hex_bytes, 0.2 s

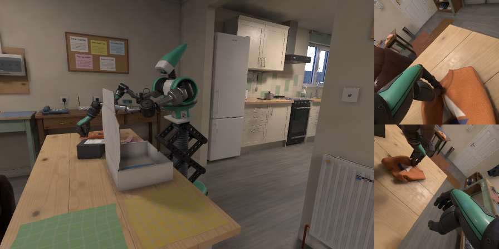R -583 265 1618, 1 100 0, -79 1 -61, 42, tips 15 18 124, 21 75 125, 4 75 125, -13 75 122, -28 77 109. L -661 376 1320, 8 100 3, 93 -9 34, 0, tips 15 -41 124, 21 -47 124, 9 -52 127, -13 -47 122, -27 -49 109. Base. Camera 1205, 1 21 98, 100 -3 0

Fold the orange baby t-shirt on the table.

8008008008008008009108008008008008008008008008008008008008008008007FE82E73A8348187EDFFF800800800800800800800800800800800800800800800800800800
